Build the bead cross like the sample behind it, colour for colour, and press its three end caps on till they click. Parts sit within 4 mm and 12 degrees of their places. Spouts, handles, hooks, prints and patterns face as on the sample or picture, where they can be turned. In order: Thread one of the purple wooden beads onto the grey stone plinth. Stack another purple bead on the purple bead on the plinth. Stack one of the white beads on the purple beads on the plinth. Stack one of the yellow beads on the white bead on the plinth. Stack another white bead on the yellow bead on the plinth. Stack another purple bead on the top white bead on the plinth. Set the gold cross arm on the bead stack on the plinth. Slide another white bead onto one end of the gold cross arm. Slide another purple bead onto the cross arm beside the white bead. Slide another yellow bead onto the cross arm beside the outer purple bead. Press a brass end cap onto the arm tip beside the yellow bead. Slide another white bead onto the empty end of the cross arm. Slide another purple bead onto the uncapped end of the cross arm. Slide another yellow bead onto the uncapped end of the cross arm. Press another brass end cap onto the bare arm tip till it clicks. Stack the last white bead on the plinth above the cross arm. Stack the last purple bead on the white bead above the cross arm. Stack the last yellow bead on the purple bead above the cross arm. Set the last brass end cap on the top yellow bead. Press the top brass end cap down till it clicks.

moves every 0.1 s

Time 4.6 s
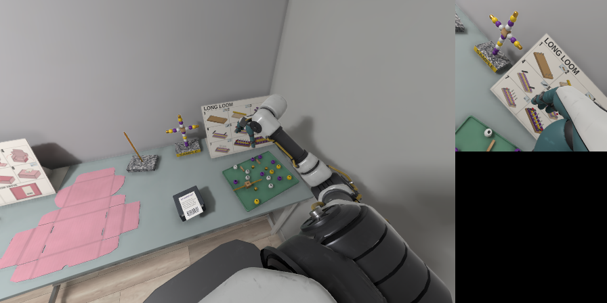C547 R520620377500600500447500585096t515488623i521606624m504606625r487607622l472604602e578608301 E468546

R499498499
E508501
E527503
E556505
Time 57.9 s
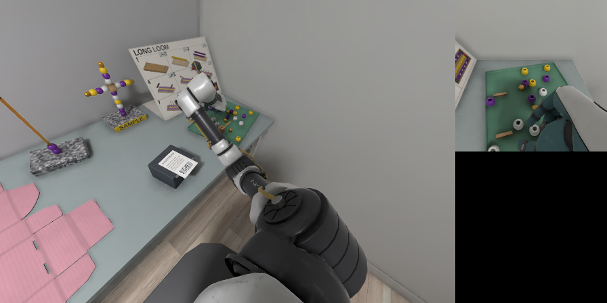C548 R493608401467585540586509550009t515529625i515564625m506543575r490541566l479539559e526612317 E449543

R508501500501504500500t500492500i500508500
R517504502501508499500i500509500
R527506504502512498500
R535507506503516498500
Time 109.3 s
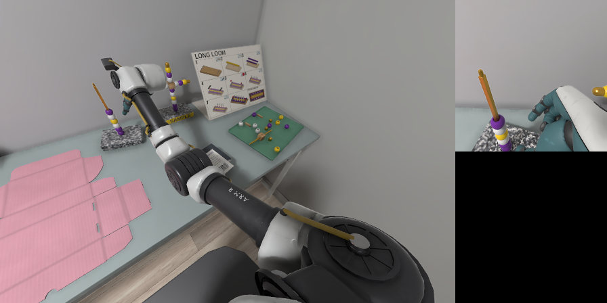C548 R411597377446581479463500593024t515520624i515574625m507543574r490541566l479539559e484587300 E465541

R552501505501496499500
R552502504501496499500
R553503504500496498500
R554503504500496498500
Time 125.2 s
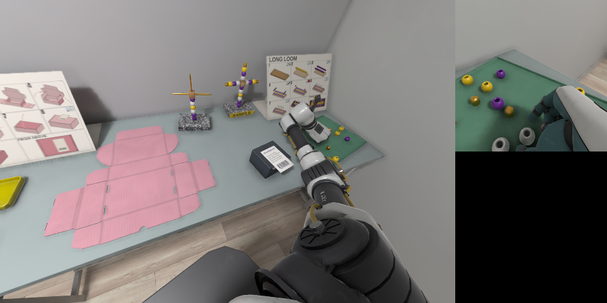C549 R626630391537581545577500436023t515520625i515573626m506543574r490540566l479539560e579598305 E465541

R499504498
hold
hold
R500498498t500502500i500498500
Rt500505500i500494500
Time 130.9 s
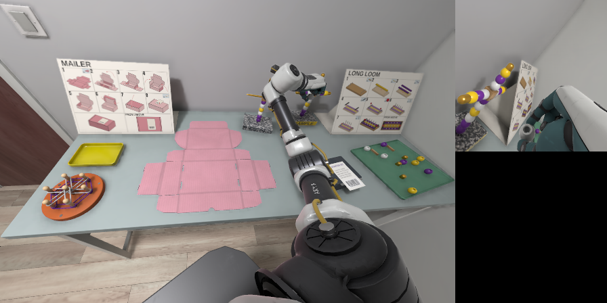C549 R597582401551583523575444535011t515528625i515564626m507544573r490541565l479539558e569595313 E465541

R477500500497497495500
R463502500495495492500
R453503498494493489500
R448503497493493487500
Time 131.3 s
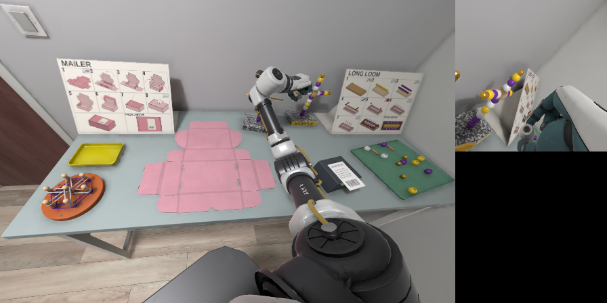C549 R583583402559578522565438544011t515528625i515564626m507544573r490541565l479539558e558601313 E465541

R446503497493493487500
R446504498493492488500
R447504498493492487500
R447504500493493487500
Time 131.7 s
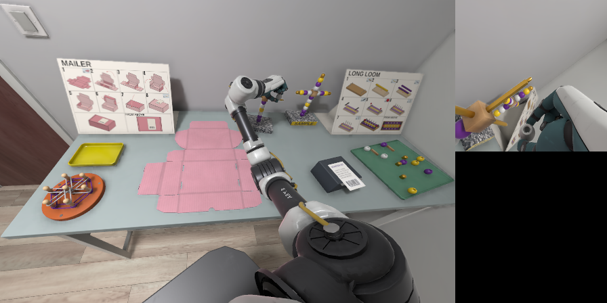C549 R563585401570569521549433556011t515528625i515564626m507544573r490541565l479539558e540607311 E465541

R447504503493493488500
R447504506493492488500
R449504510493492488500
R453504516493492488500
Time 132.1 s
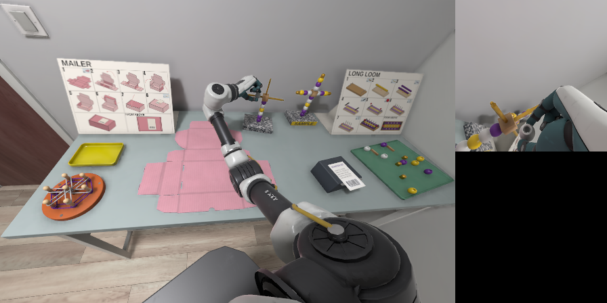C549 R540587404579557522529433568011t515528625i515564626m507544573r490541565l479539558e523607309 E465541

R460503520494493489500
R471503519496495491500
R483501515497496494500
R493499508
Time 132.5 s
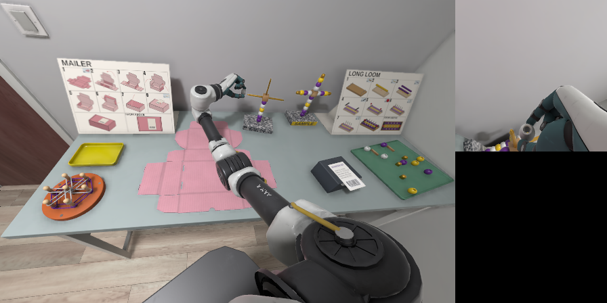C549 R524589413586545525512436576011t515528625i515564626m507544573r490541565l479539558e514600312 E465541

hold
hold
hold
R503506504
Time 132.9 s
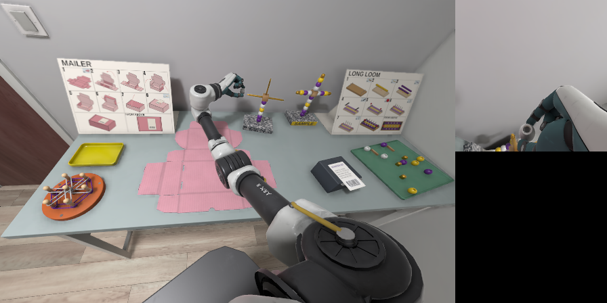C549 R524589414585545526511436576011t515528625i515564626m507544573r490541565l479539558e513600312 E465541

R506512509
R509511508
R511507504
R512503499
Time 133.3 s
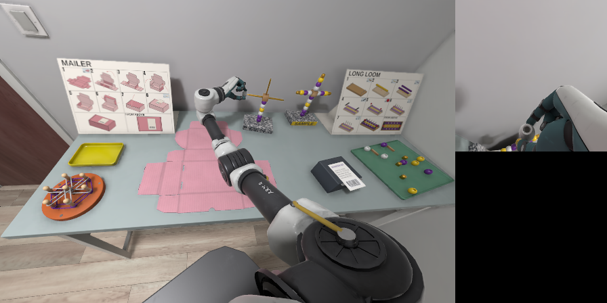C549 R527594417585545526511436576011t515528625i515564626m507544573r490541565l479539558e515599313 E465541

R514499496
R519497495
R523498495
R526497495
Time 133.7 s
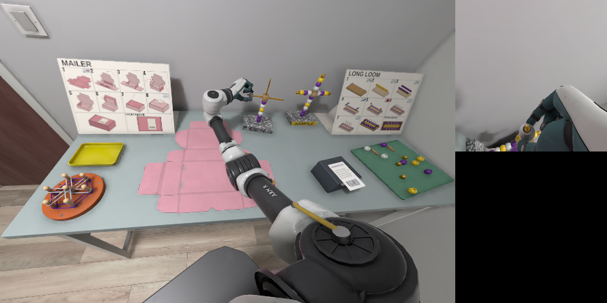C549 R537594416585545526511436576011t515528625i515564626m507544573r490541565l479539558e521603312 E465541

R525497495
R522498495
R517498496
R509498497
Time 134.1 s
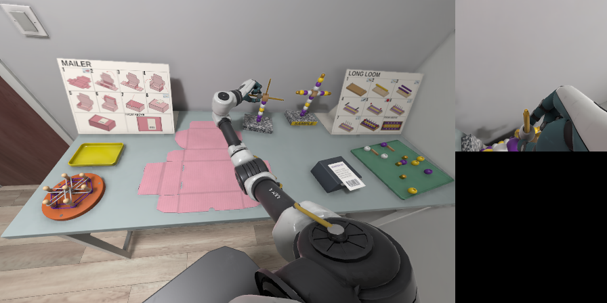C549 R545594415585545526511436576011t515528625i515564626m507544573r490541565l479539558e529607311 E465541

R503498498
hold
hold
Rt500501500i500499500
Rt500501500i500500501
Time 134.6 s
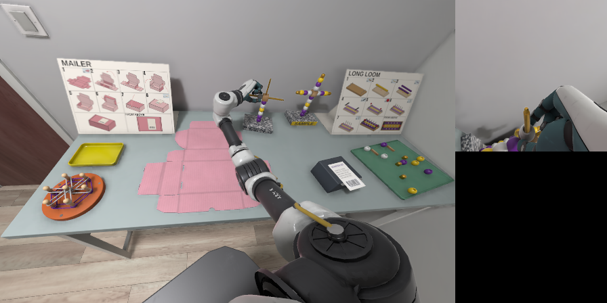C549 R545594415585545526511436576011t515528625i515564626m507544573r490541565l479539558e529607311 E465541

Rt500498500i500502500
Rt500495500i500504500
Rt500491500i500509499
Rt500494500i500508500l500500501
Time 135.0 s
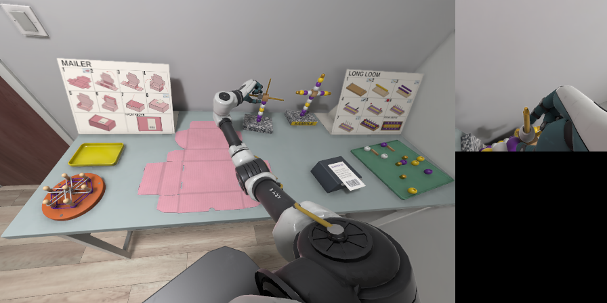C549 R545594415585545526511436576020t515522625i515570626m507544573r490541565l479539558e529607311 E465541

Rm500500501r500500501
Ri500501500
hold
Rt500501500
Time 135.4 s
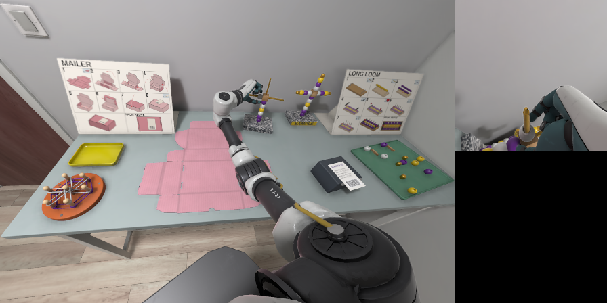C549 R545594415585545526511436576023t515520625i515573626m507544574r490541566l478539559e529607311 E465541

R498494495
R494487489
R490476489501500502500
R488466495502502505500
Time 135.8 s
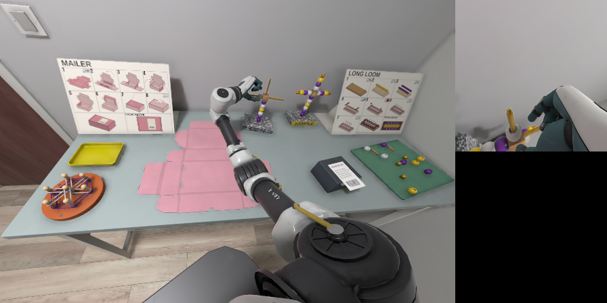C549 R543587412584547526513435575022t515521625i515573626m507544574r490541566l478539559e528607311 E465541

R494457503504503509500
R504452509505504513500
R518450510506504516500
R529453505506504516500
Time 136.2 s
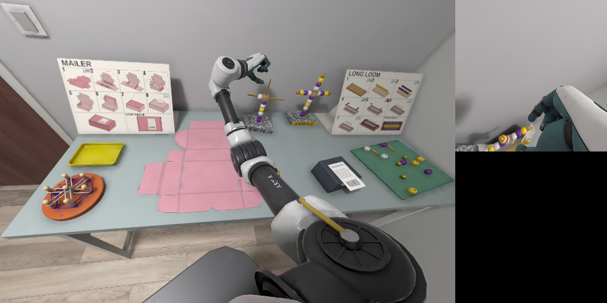C549 R546569416575561525530434569022t515521625i515573626m507544574r490541566l478539559e524594318 E465541

R535457500506504515500
R536462497506504514500
R530468497505503512500
R521475498504502509500
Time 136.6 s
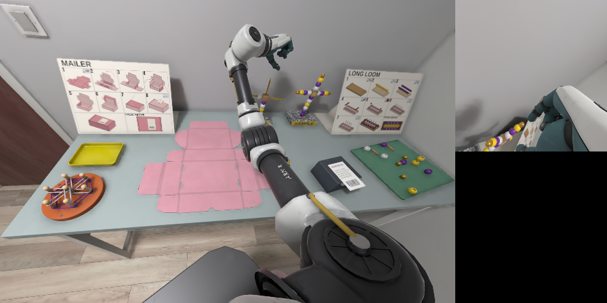C549 R560555416563573527546437562022t515521625i515573626m507544574r490541566l478539559e530583324 E465541

R512484499502501505500
R505492498501501502500
hold
hold
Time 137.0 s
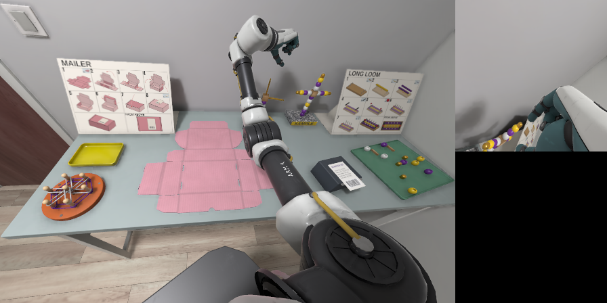C549 R562552416561575527549438561022t515521625i515573626m507544574r490541566l478539559e531580325 E465541

hold
hold
hold
hold
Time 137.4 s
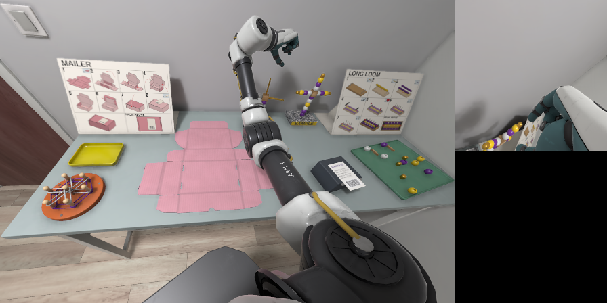C549 R562552416561575527549438561022t515521625i515573626m507544574r490541566l478539559e531580325 E465541

hold
B499498497
B496492489
B492482476
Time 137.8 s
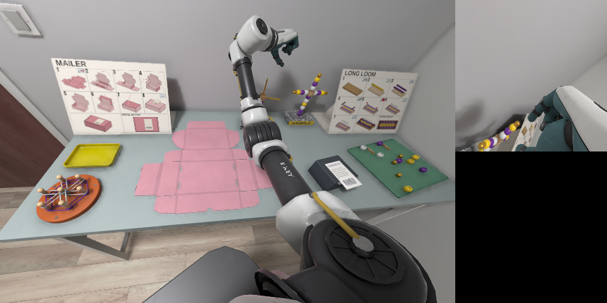C548 R562552416561574527549437561022t515521625i515573626m507544574r490541566l478539559e531580326 E465541

B488473463
B484467454
B482464450
B482464449
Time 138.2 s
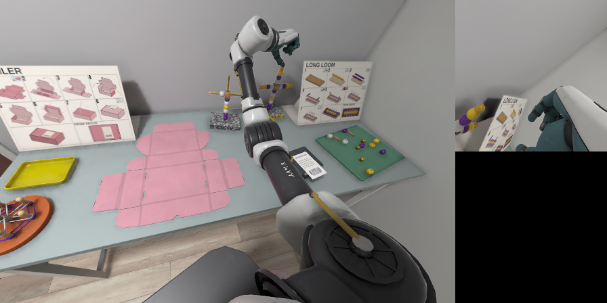C549 R562553416561575527549438561022t515521625i515573626m507544574r490541566l478539559e527580325 E465541

B484467453
B487473462
B491481473
B495491486
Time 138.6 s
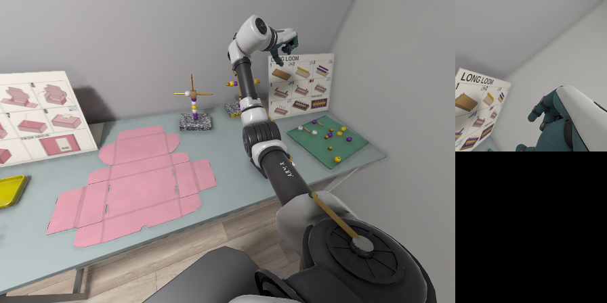C549 R561552415561575527549438561022t515521625i515573626m507544574r490541566l478539559e528580325 E464541

B498494492
B499488485
B497477471
B495467459
